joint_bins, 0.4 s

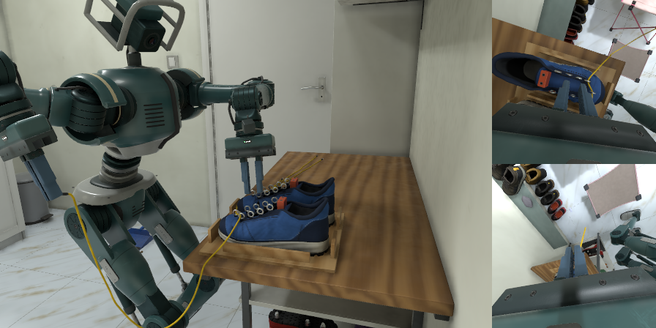R joints 67 127 -59 115 -64 78 94, 254 -518 231, 30 12 -95, -94 22 -27, 4. L joints 91 -5 -88 73 -97 74 -1, 472 -169 147, 18 -28 -94, -97 -19 -13, 18. Torso joints 308. Base. Camera 795 -931 435, -39 88 -27, 92 40 -3

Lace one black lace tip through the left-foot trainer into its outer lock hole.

130 90 119 139 134 99 135 0 128 113 121 120 122 131 139 42 127 128 128 128
